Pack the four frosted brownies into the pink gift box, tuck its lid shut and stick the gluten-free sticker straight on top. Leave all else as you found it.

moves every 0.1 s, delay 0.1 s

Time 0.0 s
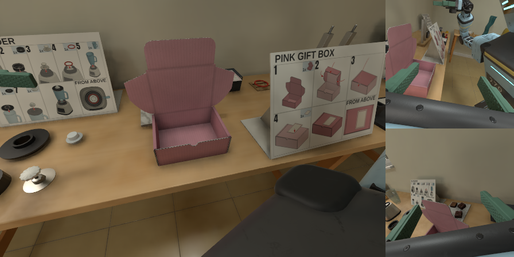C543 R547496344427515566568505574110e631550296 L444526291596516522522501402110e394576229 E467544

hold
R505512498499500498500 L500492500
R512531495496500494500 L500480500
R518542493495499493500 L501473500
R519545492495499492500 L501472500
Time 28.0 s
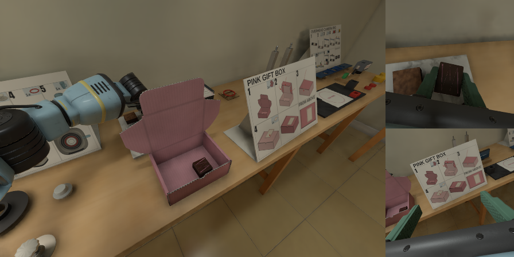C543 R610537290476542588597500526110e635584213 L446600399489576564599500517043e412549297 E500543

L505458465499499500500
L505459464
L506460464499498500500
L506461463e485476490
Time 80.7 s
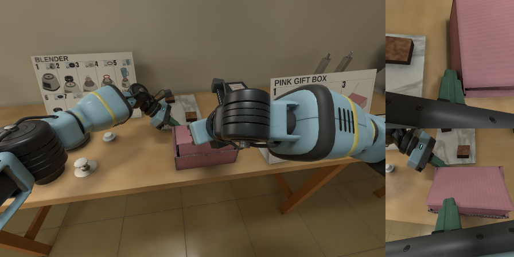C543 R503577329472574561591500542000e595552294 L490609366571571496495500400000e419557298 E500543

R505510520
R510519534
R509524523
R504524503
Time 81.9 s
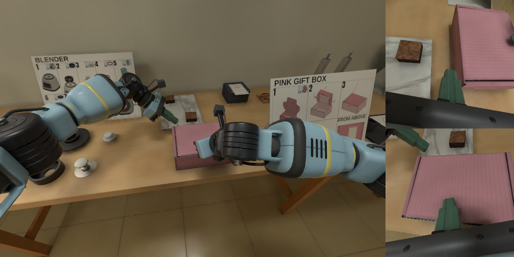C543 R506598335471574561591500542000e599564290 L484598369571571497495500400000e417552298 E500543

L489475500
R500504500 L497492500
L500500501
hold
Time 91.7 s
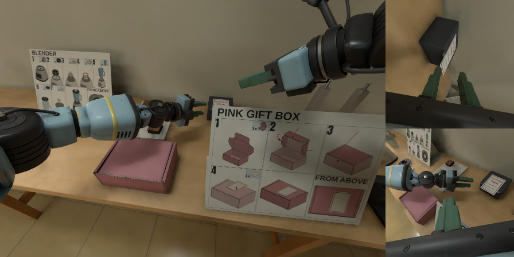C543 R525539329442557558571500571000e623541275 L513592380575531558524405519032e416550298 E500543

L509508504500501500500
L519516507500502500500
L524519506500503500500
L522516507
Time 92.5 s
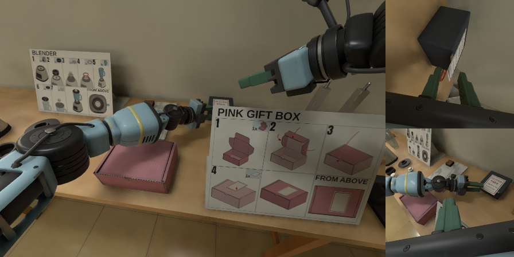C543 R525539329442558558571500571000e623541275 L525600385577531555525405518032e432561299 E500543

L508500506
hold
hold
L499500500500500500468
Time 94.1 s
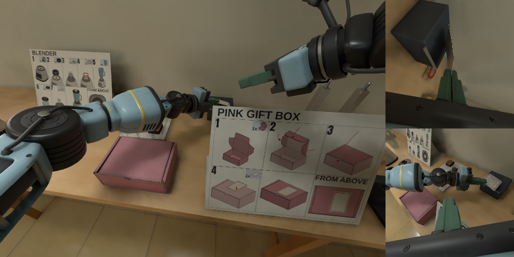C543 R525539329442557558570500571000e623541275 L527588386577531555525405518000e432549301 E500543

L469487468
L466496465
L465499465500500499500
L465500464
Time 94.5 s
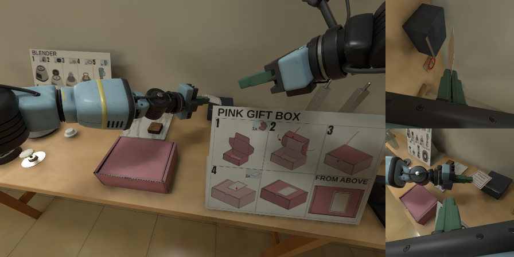C543 R525539329442557558570500571000e623541275 L513578373577530557524405518000e412537297 E500543

R497501500500501500500 L466500464501500499500
R480506502498505499500 L466500464
R461511504496510498500 L465500464501500500500
R452516504495512498500 L464500465501500499500
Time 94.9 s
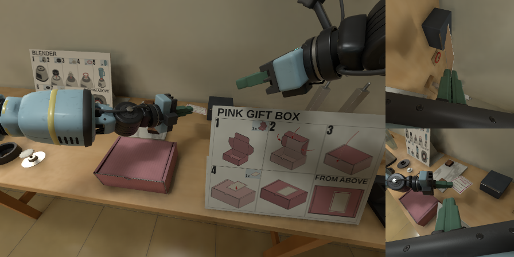C543 R521540330444558559573501569000e620541278 L498578357577528558522404517000e392535288 E500543

R452518502496512498500 L465500465
R454521500496512498500e448493529 L466500465
R456522498496511498500e448494524 L466499465501500499500
R457525496495511497500e447497520 L465500464
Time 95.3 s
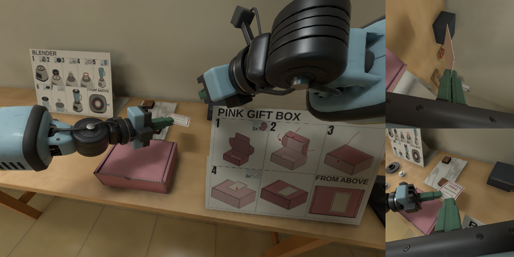C543 R504547330455563563582502557000e598538292 L484578343577527558521404517000e376535275 E500543

R457527495495511497500e446499516 L465500465501499499500
R458529495496510498500 L465500465
R460531495496509498500 L465503465
R462532496495509497500 L467507467501500499500
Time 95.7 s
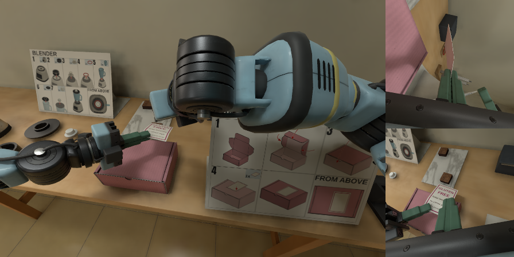C543 R483560329470570565592502540000e575538300 L467578326576525560520403516000e362539255 E500543

R463533498496509497500 L471512470
R463535498496508498500 L482510482500500500500
R466533498496508498500 L494503494
R480520499
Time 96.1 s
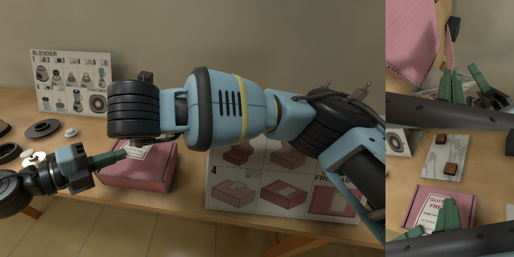C543 R466574327482575563596501527000e553543301 L455582314576524560519403515000e355545235 E500543

R494506500
hold
R501500500500500500500
hold
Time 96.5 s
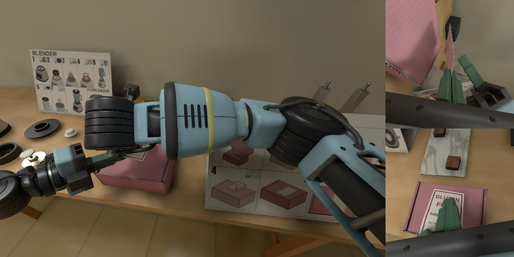C543 R461579327485576563597500523000e546545299 L455581314576524560519403515000e354545235 E500543

L500501501
L500506501500501500500
L500512500500502500500
L500515500500502500500
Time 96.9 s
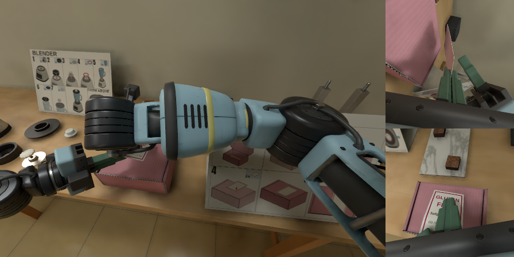C543 R461580327485577563597500523000e546545299 L455582314576524560519403515000e354546235 E500543

L499515501500502500500
L499517500500502501500
L499520500
L500519500e502512502
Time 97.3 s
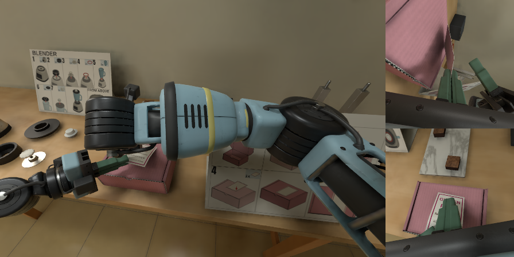C543 R461580327485577563597500523000e546545299 L455589314578524558520403514000e355552235 E500543

L500518500e502510503
L500513500
hold
hold
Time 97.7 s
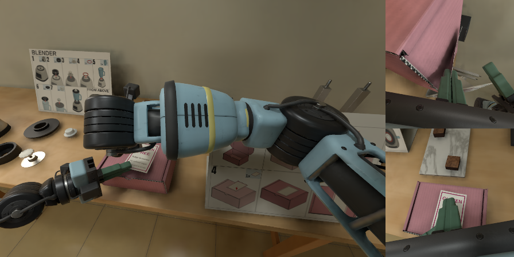C543 R461579327485577563597500523000e546545299 L455596314578524557519403514000e356556235 E500543

hold
L500500500
hold
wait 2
Le500495503
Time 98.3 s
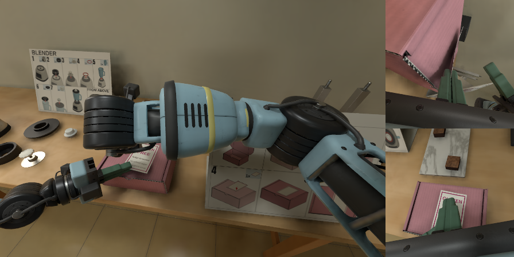C543 R461579327485576563597500523000e546545299 L455596314578524557520403514000e356556236 E500543

hold
R500500500 Le500495503
R500502501
R499511506 L503501501500499499500
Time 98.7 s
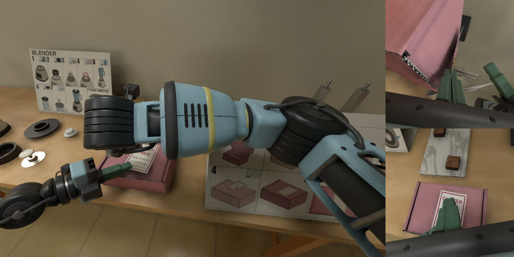C543 R461579327485577563597500523000e546545299 L455596314578524557520403514000e356554237 E500543

R499522511 L505504501500498500500
R499529513 L504504502
R499530514
R499528513
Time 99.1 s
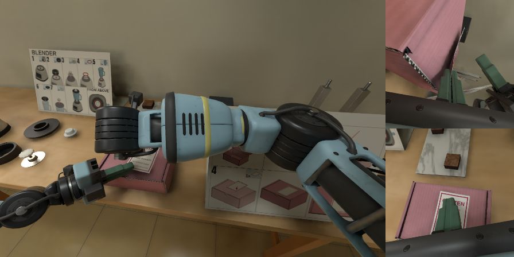C543 R460587330485577563597500523000e546549299 L456597315577524559519403514000e356554239 E500543

R499526510
R500520506
R500513502
R501507501500501500500
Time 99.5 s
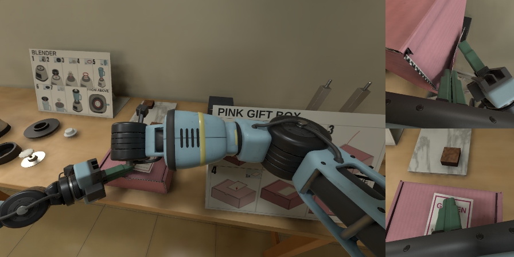C543 R460598335485577563597500523000e546555298 L456597315577524559519403514000e356554239 E500543

hold
hold
L499500500500500500510
L499499499500500500509
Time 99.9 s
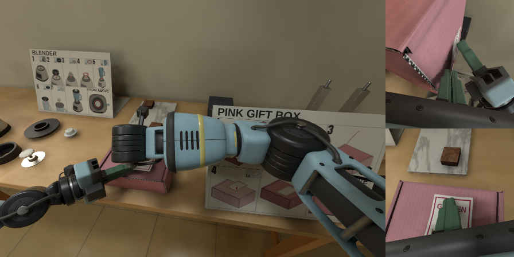C543 R459598335485576563597500523000e545556298 L456597315577524559519403514000e356554239 E500543

L494499496
L488499492
L486499488
L486497489
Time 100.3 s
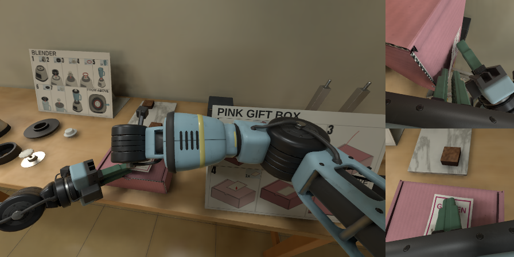C543 R459598335485576563597500523000e545556298 L454596313577524559519403514008e355554236 E500543

L486497490
L485498490
R501503501499501499500 L484496488500500500513
R501500500499503499500 L482492486
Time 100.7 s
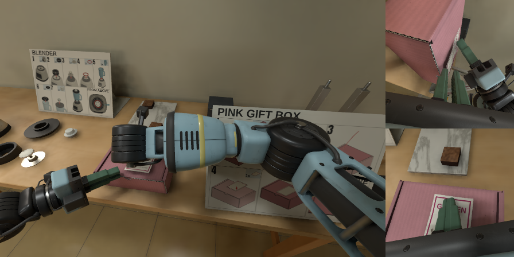C543 R459598335485576563597500523000e545556299 L447595308577524559519403514008e353550227 E500543

R501496499499505500500 L480490485
R500493496500506500500e497498499 L479489484499500500518e500479472
R498494484500507500500e490496498 L476482480e502467470
R497500472500508500500 L473477477500500500500e506456468
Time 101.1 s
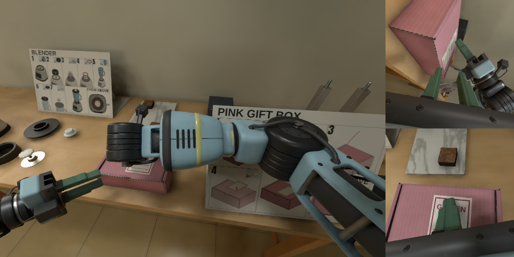C543 R460597334488577563598500518000e544555298 L440592302577524559519403514028e353543215 E500543

R498506478500509500500 L482483484e506467480
R500512492500509499500 L494494494e503488494
R500510500500506499500
R500505500
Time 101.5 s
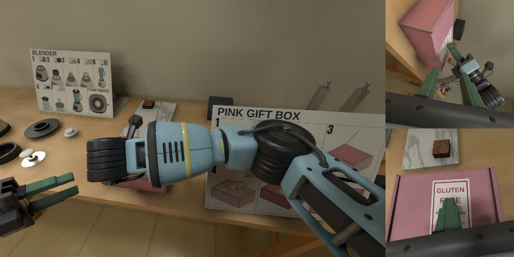C542 R459598326498576565600500504000e538556297 L431584295577524559519403515040e355530206 E500543

R499499499
R499493496
R497492484e496488500
R496499472e494488499 L500500500
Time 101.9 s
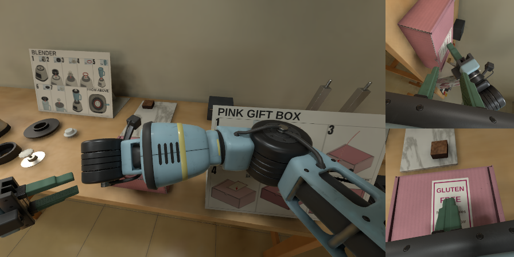C543 R459598326499576565600500502000e537555296 L431585295577524559519403515040e355530206 E500543

R497507478e496496499
R499512492
R500509499
R500505500
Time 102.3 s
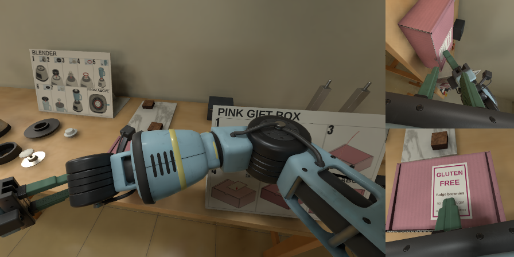C543 R458599317499576565600500502000e535553296 L431585295577524559519403515040e355530206 E500543

R500499500
R500492500499500500540
R500492500
R500497499
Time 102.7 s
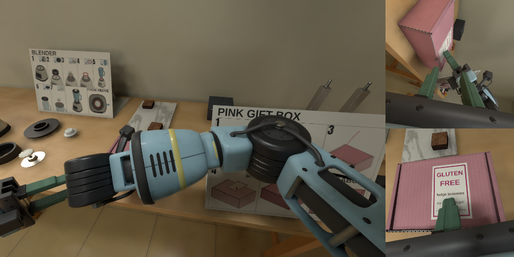C543 R458597317499576565600500502005e535552296 L431585295577524559519403515040e355530206 E500543

R500501499
R500503500
R500508500
R500512500
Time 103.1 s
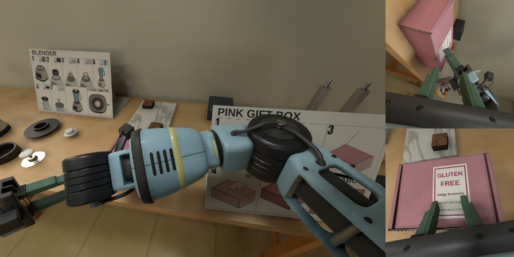C543 R458597317499576564600500502040e535552296 L431585295577524559519403515040e355530206 E500543

R500509500
R500506500
R500500501
R501492505
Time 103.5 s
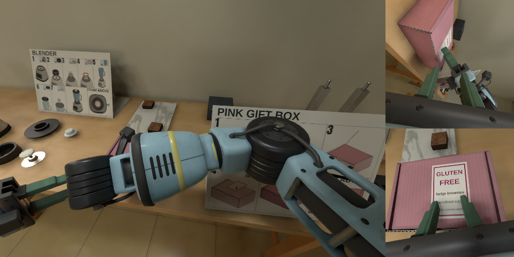C543 R458599317499576565600500502040e535553296 L431585295577524559519403515040e354530206 E500543

R503491518
R504497529
R503507523
R501512509
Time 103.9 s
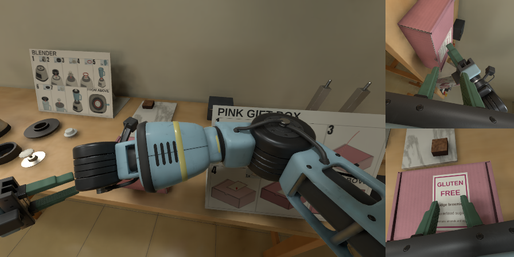C543 R459597324499576564600500502040e537552297 L431585295577524559519403515040e355530206 E500543

R500509501
hold
R500500501
R500493504
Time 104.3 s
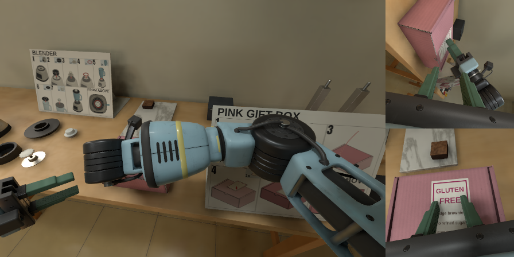C542 R459599327499576565600500502040e537553297 L431585295577524559519403515040e355530206 E500543

R502492518
R504497529
R504506523
R501511509
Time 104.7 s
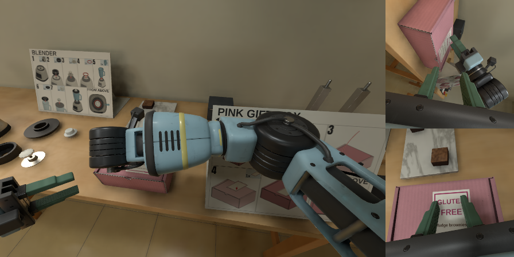C543 R460597334499576564600500502040e538551297 L431585295577524559519403515040e355530206 E500543

R499509500
R500507499
hold
hold
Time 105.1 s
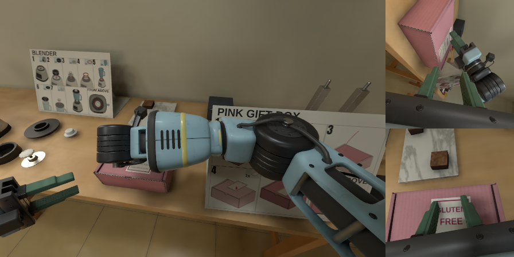C543 R460598336499576565600500502040e538552297 L431585295577524559519403515040e354530206 E500543

hold
hold
L499500502
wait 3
R500486494498500501504
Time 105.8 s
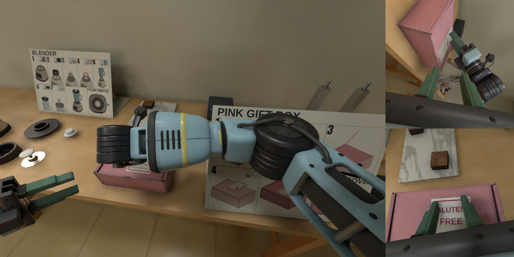C543 R460598336499576566600499502040e538552297 L431585296577524559519403515040e354530206 E500543

R500466487498500501512
R499453481
R499455475500500500508
R499456473e496467498
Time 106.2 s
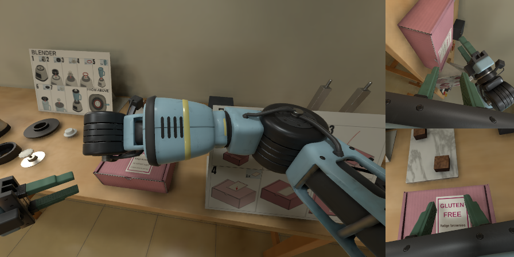C543 R460589332499576564600500502052e539546297 L431585295577524559519403515040e355530206 E500543

R500459475e497457496
R500474484e500470497
Re500490499
hold
